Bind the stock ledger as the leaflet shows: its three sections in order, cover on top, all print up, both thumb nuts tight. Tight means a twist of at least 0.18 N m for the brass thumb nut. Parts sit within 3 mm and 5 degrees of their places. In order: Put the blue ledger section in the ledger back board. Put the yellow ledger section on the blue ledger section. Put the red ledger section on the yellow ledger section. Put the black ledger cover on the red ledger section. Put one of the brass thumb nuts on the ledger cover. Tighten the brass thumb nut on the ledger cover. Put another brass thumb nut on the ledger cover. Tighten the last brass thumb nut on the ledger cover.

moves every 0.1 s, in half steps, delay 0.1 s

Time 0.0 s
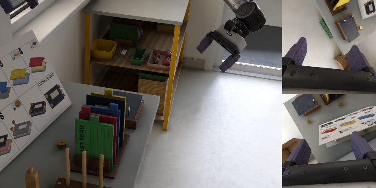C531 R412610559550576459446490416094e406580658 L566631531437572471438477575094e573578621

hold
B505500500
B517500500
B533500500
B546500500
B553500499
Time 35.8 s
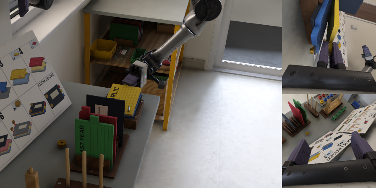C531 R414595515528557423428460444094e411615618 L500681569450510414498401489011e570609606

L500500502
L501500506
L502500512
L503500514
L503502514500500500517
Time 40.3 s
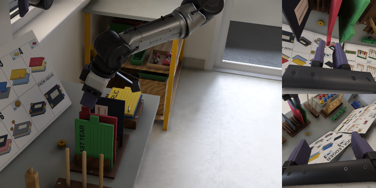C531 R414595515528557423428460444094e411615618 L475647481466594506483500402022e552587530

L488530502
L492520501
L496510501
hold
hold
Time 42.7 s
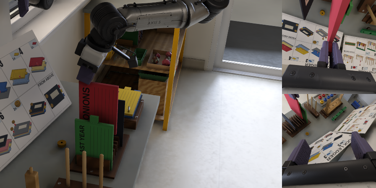C531 R414595515528557423428460444094e411615618 L473626482466594505483499402008e556582525

L502398512494500501500
L504434532482500503500
L509474549471500506500
L510502563465502507500
L510510563463500507500
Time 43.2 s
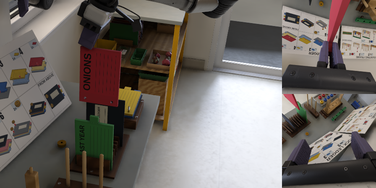C531 R414595515529557423428460444094e411615618 L474605488464593493483486402008e564577524

L510514563463500507500
L510518565464500505500
L510522565464500505500
L511524567463500507500
L513526569463500507500
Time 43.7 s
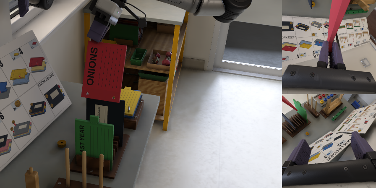C531 R414595515529557423428460444094e411615618 L477609505459583462485453413008e575585537

L511528571465500507500
L512532573462500505500
L513534577462500505500
L515540581463500507500e525530589
L516546583465500507500e525524591
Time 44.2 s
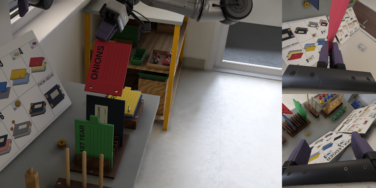C531 R414595515529557423428460444094e411615618 L480617524454563437488426434008e583595557

L517556580467500506500e520520592
L517564578468500504500e514516587
L518570574472500503500e506514576
L517574570476500504500e500512565
L515576568476500504500e492514554
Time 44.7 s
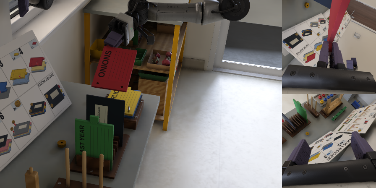C531 R414595516528557423428460444094e411615618 L485633546452540422493409459008e588600580

L515578568476500503500e483516548
L517578566476500503500e475518541
L517580566474500505500e466520535
L515582558474500505500e453524529
L511584549476500503500e442528525
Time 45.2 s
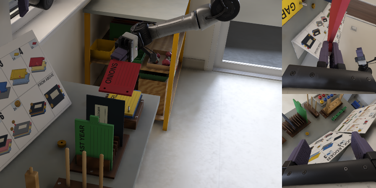C531 R414595515528557423428460444094e411615618 L489654564450520415496402479008e582604593

L507582527478500502500
L504574511482500503500
L502554500488500502500
L500534500
L502516500
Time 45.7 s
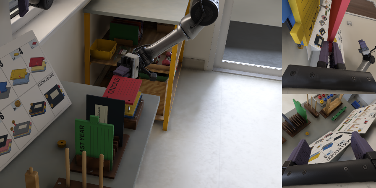C531 R414595515528557423428460444094e411615618 L491674571450502414500400497008e566611597

hold
hold
L500500498498500498500
hold
hold
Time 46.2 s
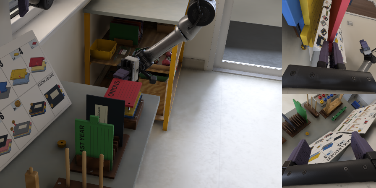C531 R414595515528557423428460444094e411615618 L491676571450502414500400498008e565612597

L500502500
L500506502
L498512502
L498516500
L500512500502500500500
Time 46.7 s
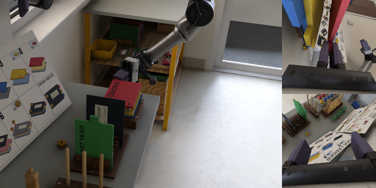C531 R414595515528557423428460444094e411615618 L491677571450502414499400498008e563612598

L500508500504500499500
L500504500506500499500
hold
L500500500504500499500
L502500500504500499500
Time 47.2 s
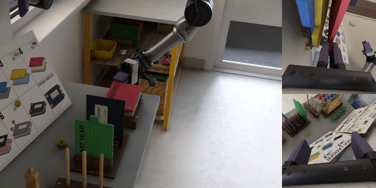C531 R414595515528557423428460444094e411615618 L491679571450505413499400495008e562612598

L502500500506500499500
L500500500508500499500
hold
hold
hold
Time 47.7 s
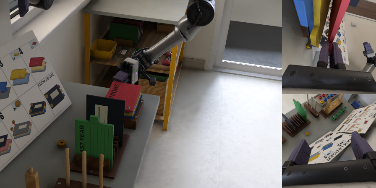C531 R414595515528557423428460444094e411615618 L491679571450508414498400492008e564612598

L500502500502500500500
L500502500498500500500
L500502500496500501500
L500500500494500501500
L500500500492500501500
L500500500492500501500
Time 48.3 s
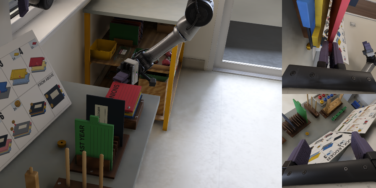C531 R414595515528557423428460444094e411615618 L491679571450506414499400494008e563612598

hold
hold
L500500500500500500500
L500500500502500500500
hold
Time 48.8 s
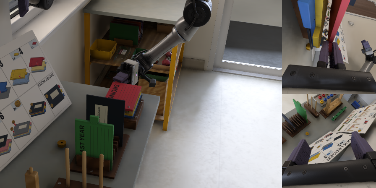C531 R414595515528557423428460444094e411615618 L491680571450503414500400497008e561613598

L502500500502500498500
L502500500504500497500
L500498500504500499500
L500498500504500499500
L500500500504500499500
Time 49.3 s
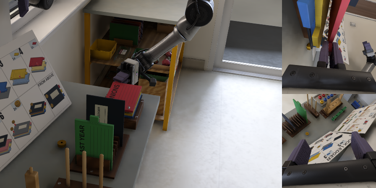C531 R414595515528557423428460444094e411615618 L491679571450506414499400493008e563612598

L500500500504500499500
L500500498504500499500
L500498498504500499500
hold
hold
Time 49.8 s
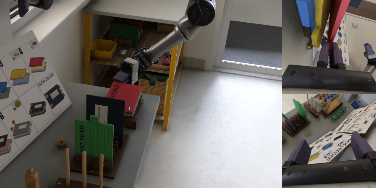C531 R414595515528557423428460444094e411615618 L491679571450511414498401489008e565612598

hold
L500500500500500500510
L500500500500500500505
hold
hold
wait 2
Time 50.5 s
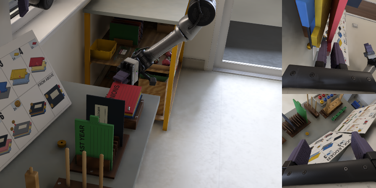C531 R414595515528557423428460444094e411615618 L491679571450510414498401489013e565612598

L500500502
L501500506
L502500510
L503500514
L503500514500500500517
L502502510
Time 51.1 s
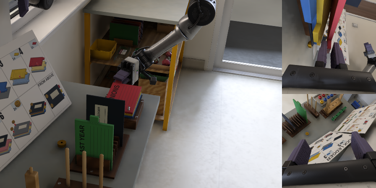C531 R414595515528557423428460444094e411615618 L492679573450510414498401489013e565612599

L501504504
L500508502
L501508506
L501506516
L503500526500500500492
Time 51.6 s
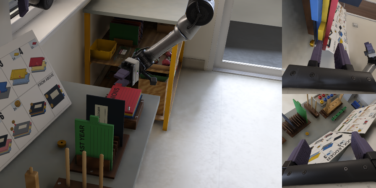C531 R414595515528557423428460444094e411615618 L492681575450510414498401489030e564612600

L503482524506500499500
L504462511512500498500
L504442497520500496500
L501428485528500495500
L500428467533500494500e575466478
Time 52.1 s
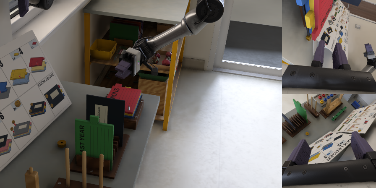C531 R414595515528557423428460444094e411615618 L493672578451521416496403478022e573609601

L500438449536500495500e563470468
L498448435536500495500e549474460
L497454429536500495500e538478454
L497458429538500495500e528478446
L499458429538500495500e523480437
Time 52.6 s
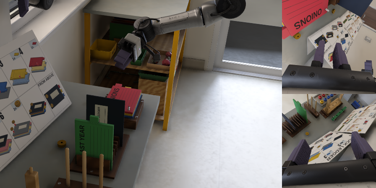C531 R414595516528557423428460444094e411615618 L492657563453551428490416447022e588601593

L499458429537500493500e516478426
L499460429537500493500e511478417
L498462427540500494500
L498468423540500494500
L499472419539500493500
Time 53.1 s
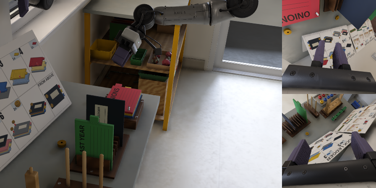C531 R414595515528557423428460444094e411615618 L492646544456575450486440422022e592595572

L498478415539500493500
L499484409539500493500
L498488405539500493500
L498490403538500495500
L499494400538500495500
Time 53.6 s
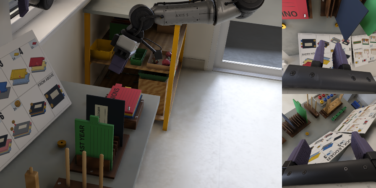C531 R414595515528557423428460444094e411615618 L491641519462590479483471406022e588585548

L498498405536500495500
L497502419531500494500
L499514449520500496500
L500524478510500498500
L501522496
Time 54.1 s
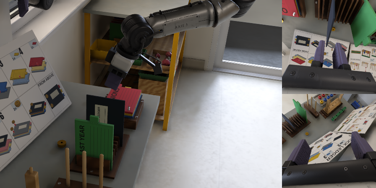C531 R414595515528557423428460444094e411615618 L491642499466594503482496402022e578579533

hold
hold
hold
hold
hold
L496514501
